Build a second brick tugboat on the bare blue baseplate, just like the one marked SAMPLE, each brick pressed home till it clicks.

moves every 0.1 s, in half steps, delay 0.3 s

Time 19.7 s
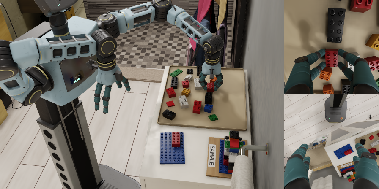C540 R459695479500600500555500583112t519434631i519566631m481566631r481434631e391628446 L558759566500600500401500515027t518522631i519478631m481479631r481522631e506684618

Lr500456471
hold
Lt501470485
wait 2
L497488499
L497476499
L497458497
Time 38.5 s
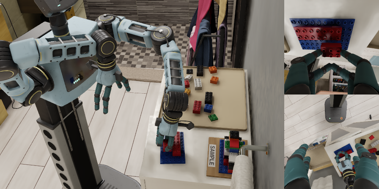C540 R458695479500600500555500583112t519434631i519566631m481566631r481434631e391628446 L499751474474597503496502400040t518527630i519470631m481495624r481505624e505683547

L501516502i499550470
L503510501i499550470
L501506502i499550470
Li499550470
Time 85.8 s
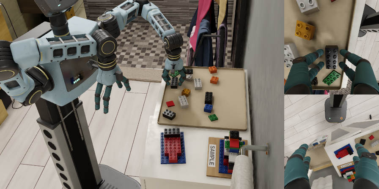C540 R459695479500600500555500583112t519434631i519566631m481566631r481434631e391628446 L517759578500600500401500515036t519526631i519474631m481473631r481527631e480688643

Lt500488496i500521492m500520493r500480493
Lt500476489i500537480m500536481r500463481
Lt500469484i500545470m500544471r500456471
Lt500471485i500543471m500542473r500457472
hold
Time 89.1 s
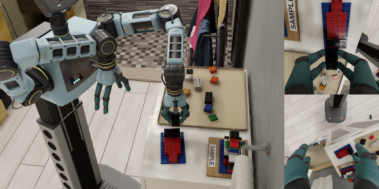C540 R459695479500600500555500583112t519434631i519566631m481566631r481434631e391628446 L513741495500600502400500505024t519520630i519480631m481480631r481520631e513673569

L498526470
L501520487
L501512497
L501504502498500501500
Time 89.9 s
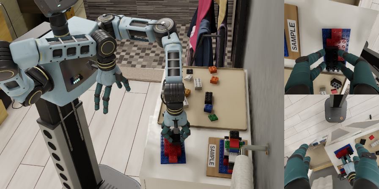C540 R458695479500600500555500583112t519434631i519566631m481566631r481434631e390628446 L512747478501600501400501503024t519520630i519480631m481480631r481520631e508678553

hold
hold
L500498504
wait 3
Lt500471486i500545468m500544470r500456470
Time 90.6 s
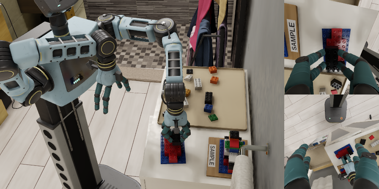C540 R458695479500600500555500583112t519434631i519566631m481566631r481434631e391628446 L512747478500600500400500503024t519520630i519480631m481480631r481520631e508678553

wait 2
L499504503
L500508504
L500514504
L500518504
L500520504
L498520505
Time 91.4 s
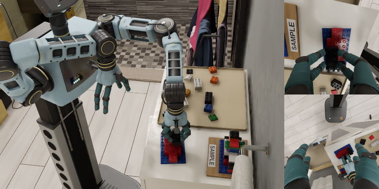C540 R458695479500600500555500583112t519434631i519566631m481566631r481434631e391628446 L512748479500600500400500503024t519520630i519480631m481480631r481520631e508678554

L498516505
L498510505
hold
hold
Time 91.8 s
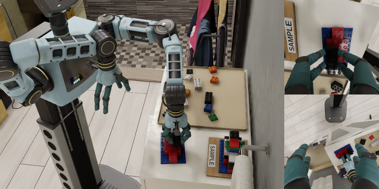C540 R459695479500600500555500583112t519434631i519566631m481566631r481434631e391628446 L513751479500600500400500503024t519520630i519480631m481480631r481520631e509680554

hold
hold
hold
hold
hold
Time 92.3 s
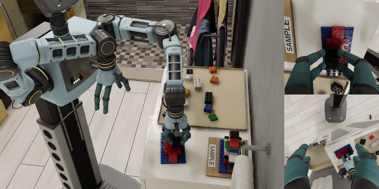C540 R458695479500600500555500583112t519434631i519566631m481566631r481434631e391628446 L513752479500600500400500503024t519520630i519480631m481480631r481520631e509680554

L499500503
L498502501
L498504501
L498506501
L499510503
L499514503
L499522503
L497530503
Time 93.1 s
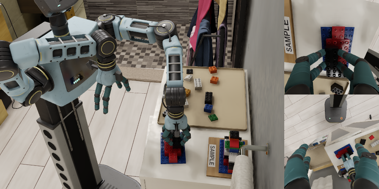C540 R458695479500600500555500583112t519434631i519566631m481566631r481434631e391628446 L513753479500600500400500503024t519520630i519480631m481480631r481520631e509681554

L499532503500500500500
Lt500470484i500545469
hold
hold
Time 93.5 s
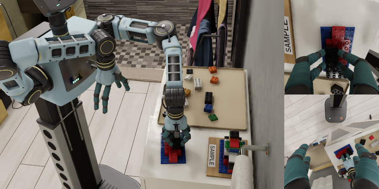C540 R458695480500600500555500583112t519434631i519566631m481566631r481434631e391628446 L513754479501600500400501503024t519520630i519480631m481480631r481520631e509681553

L499512503t500476490i500537479m500536480r500464480
L499502503t500492497i500514495m500514495r500486495
L499500503t500501500i500499500m500499500r500501500
L499498503t500503500i500497500m500497500r500503500
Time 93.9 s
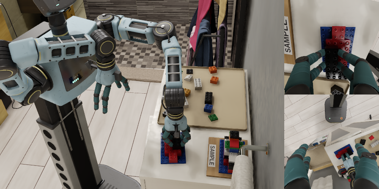C540 R458695479500600500555500583112t519434631i519566631m481566631r481434631e391628446 L513755479501600500400501503024t519520630i519480631m481480631r481520630e508682553

L497488503t500503500i500496500m500496500r500503500
L497478503
L499464507500496500500i500499500
L504456516502494499500t500498501i500504500m500504500r500497500
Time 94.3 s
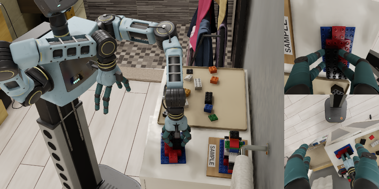C540 R459695479500600500555500583112t519434631i519566631m481566631r481434631e391628446 L513754479501600500400501503030t519523630i519477631m481477631r481523631e509682554

L518458538504490500500i500504500e509470527
L531464563506486499500t500497501
L548474593509480501500t500498500i500506499m500505499r500495499
L559482612509476501500t500491497i500516495m500515495r500484495
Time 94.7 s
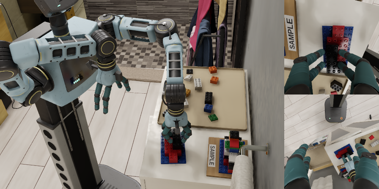C540 R458695479500600500555500583112t519434631i519566631m481566631r481434631e390628446 L513750480501600500400501501032t519524630i519476631m481476631r481524631e509679555

L566490624512472502500t500497499i500505499m500505499r500495499
L568496630514466503500t500502501i500495501m500495501r500504501
L569498631517464504500t500504502m500492503r500508503
L569498631518462506500m500494502r500506502
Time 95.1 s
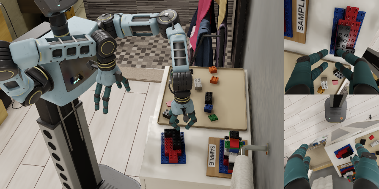C540 R458695479500600500555500583112t519434631i519566631m481566631r481434631e391628446 L521745494500600504400501490014t519517629i519487629m481486628r481514629e512675565

L569500631518462506500i500497501
L569500631518462506500
L569502631515464504500e497498564
L568504628513468505500e495504561
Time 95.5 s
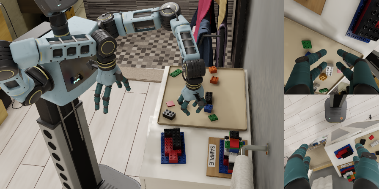C540 R459695479500600500555500583112t519434631i519566631m481566631r481434631e391628446 L530745513497599511404500474024t519521631i519480631m481480631r481520631e515674580

L564508619510474504500e494504553
L555514605510478504500
L542522584508484503500
L531526563507488501500
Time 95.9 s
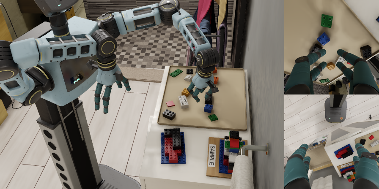C540 R459695479500600500555500583112t519434631i519566631m481566631r481434631e391628446 L543745536490598518412500453026t519521631i519479631m481479631r481521631e514675592

L519526540
L509522520
L501514508
hold
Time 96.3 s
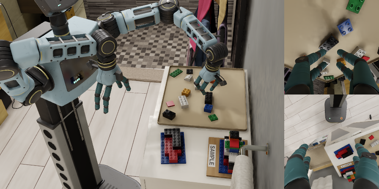C540 R459695479500600500555500583112t519434631i519566631m481566631r481434631e391628446 L550749550486597521416500445026t519521631i519479631m481479631r481521631e513677598

hold
hold
hold
hold
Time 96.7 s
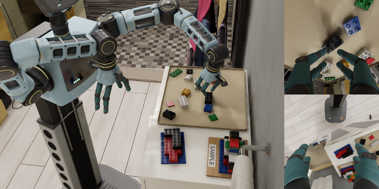C540 R459695479500600500555500583112t519434631i519566631m481566631r481434631e391628446 L551751551486597521417500445026t519521631i519479631m481479631r481521631e513678598

hold
L495498498
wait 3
L497498499
hold
hold
L497504499
L500510500501500502500
L500516500
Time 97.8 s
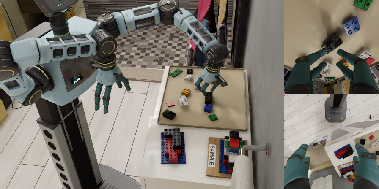C540 R459695479500600500555500583112t519434631i519566631m481566631r481434631e391628446 L551751551486597521417501445026t519521631i519479631m481479631r481521631e513678598

L500518500t500495500i500505500m500505500r500495500
L497516499
L497510499t500495500i500505500m500505500r500495500
Lt500497499i500505498m500505498r500495498
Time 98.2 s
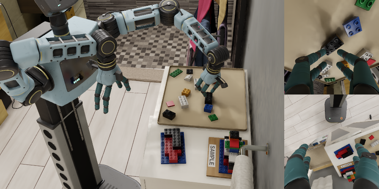C540 R459695479500600500555500583112t519434631i519566631m481566631r481434631e391628446 L551753551485597522417500445025t519521631i519479631m481480631r481520631e514679597

Lt500488495i500519492m500518492r500482492
Lt500481492i500528486m500527486r500473486
Lt500483493i500525488m500520490r500480490
Lt500489496i500517493m500507498r500493498
